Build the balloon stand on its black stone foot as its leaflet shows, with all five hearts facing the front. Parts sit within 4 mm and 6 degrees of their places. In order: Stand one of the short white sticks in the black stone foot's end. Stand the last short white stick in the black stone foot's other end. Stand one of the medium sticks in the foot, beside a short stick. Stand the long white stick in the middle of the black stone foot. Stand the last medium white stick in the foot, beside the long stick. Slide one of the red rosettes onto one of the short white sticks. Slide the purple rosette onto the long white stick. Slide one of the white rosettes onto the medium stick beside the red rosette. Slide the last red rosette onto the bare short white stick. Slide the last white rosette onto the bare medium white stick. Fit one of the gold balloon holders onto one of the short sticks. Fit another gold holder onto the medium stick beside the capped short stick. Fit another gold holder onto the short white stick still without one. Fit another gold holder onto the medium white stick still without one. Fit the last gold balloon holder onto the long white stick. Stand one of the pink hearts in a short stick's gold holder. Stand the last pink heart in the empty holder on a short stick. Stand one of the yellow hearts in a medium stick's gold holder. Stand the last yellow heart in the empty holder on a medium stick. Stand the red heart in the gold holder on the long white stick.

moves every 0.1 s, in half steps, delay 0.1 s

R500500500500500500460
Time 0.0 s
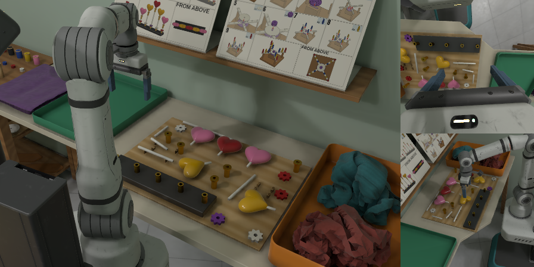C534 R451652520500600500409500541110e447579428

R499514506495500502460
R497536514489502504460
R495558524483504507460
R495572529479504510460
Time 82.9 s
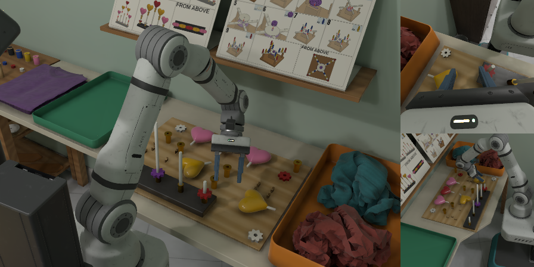C534 R524698476492575434400497509055e480592463

R556534414506474496500
R552536414504474497500
R546538422504476497500
R539538432504480497500
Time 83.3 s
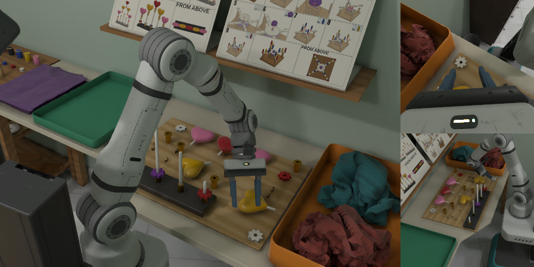C534 R538705456507577437401499488055e483591456

R529538447503484499500
R519536462503488499500
R510524480
hold
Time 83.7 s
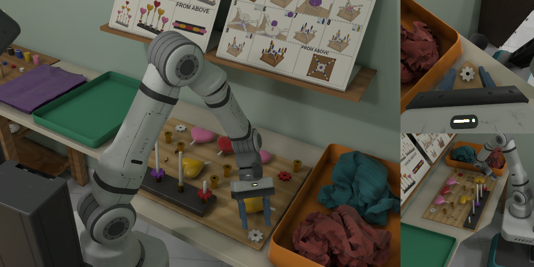C534 R543713446514579440402500478055e488592452

hold
R500500500
R500502500
R500514500
R500524500
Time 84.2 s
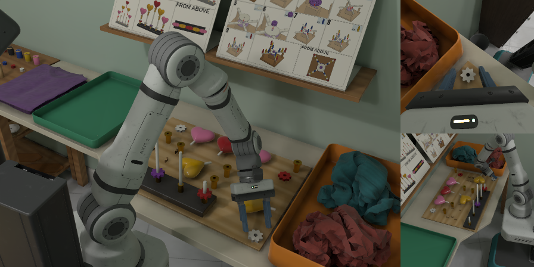C534 R543714446514579440403500478055e488592452

R500530500
R500528500
R500520500
R500512500
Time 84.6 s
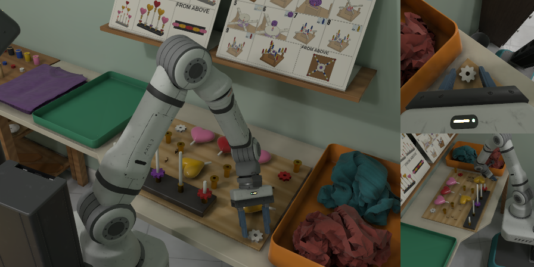C534 R543720446514579440403500478055e492595455

R500506500
hold
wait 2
R500500500500498500460
R500500500500498500460
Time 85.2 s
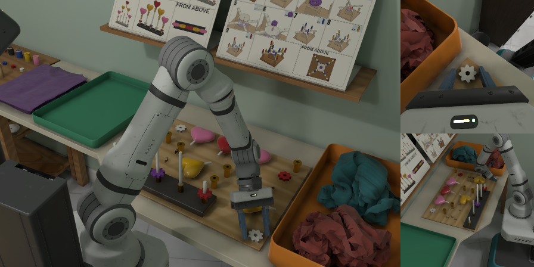C534 R543721446514579440403500478055e493596456

R500500500500500500460
hold
R500500500500500500460
R500498500500500500490
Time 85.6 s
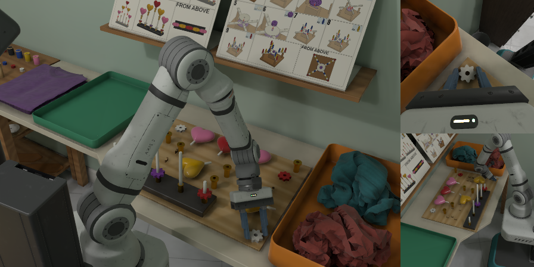C534 R544721446514579440403500477041e493596456

R500498500500500500490
R500500500500500500490
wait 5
R495476502500502500500
R488454505500504500500
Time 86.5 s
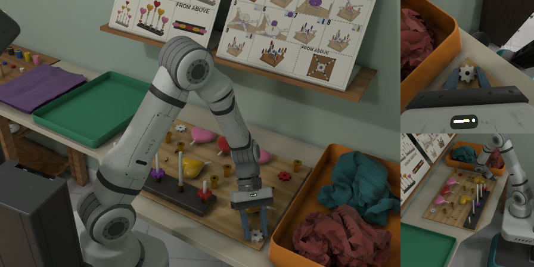C534 R543721446514579440403500477041e493596456

R471442517500510500500
R457444528500518500500
R441442538500524500500
R430438541500528500500
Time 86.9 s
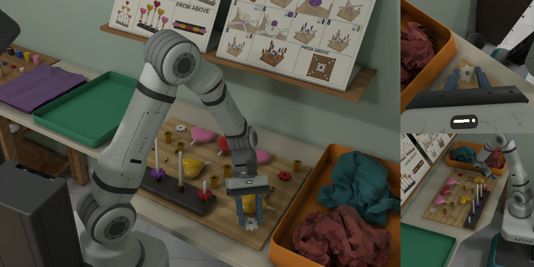C534 R538710449510579439401501484041e484590453

R426436546500530500500
R425438547499530502500
R427438548499532502500
R427438548499532502500
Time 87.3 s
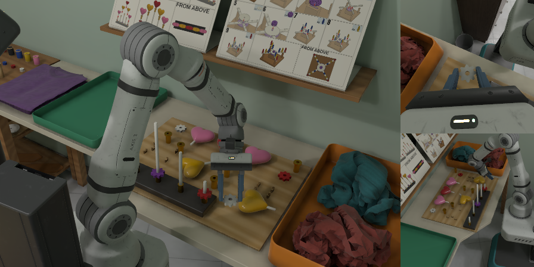C534 R523697459498579439400502505041e473586450

R427440548499530502500
R426440550499530502500
R427440553499532502500
R427444555499532502500
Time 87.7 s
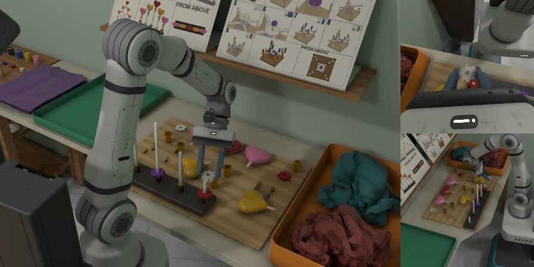C534 R507684469485579441404501526041e465583448

R434454556501530503500
R441468555501528503500
R455488549500522500500
R469504540500518500500
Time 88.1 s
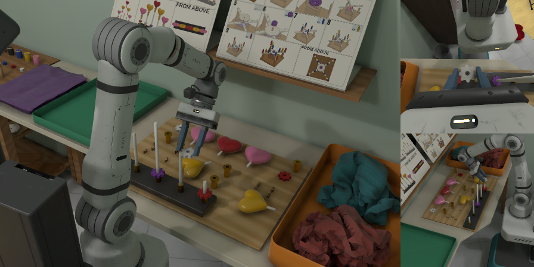C534 R493674481472579445411500546041e462583447

R482508522
hold
hold
hold
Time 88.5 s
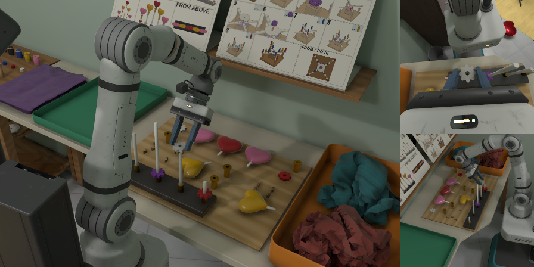C534 R489675486468579448415500553041e462583450

hold
R500504500
R500508500
R502512501
